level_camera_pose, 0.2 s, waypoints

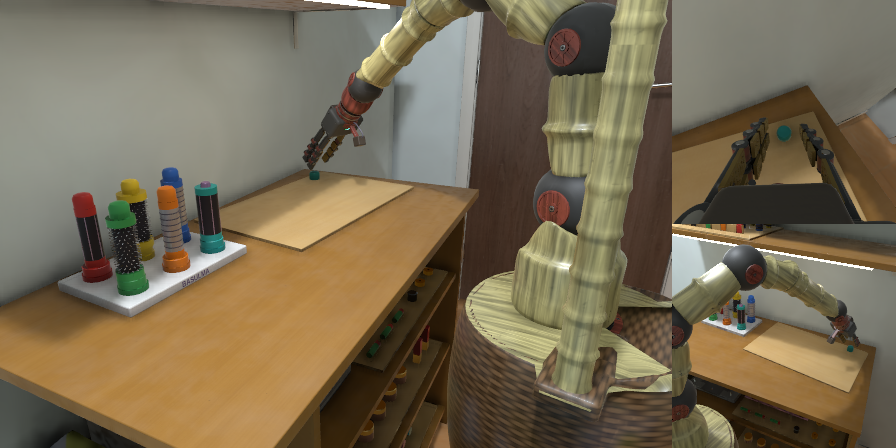R -53 316 1359, -44 74 50, 76 0 66, 49. Camera 390, 0 36 93, 100 1 0
R487579590456574550576500566049

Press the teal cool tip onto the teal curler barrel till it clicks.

hold
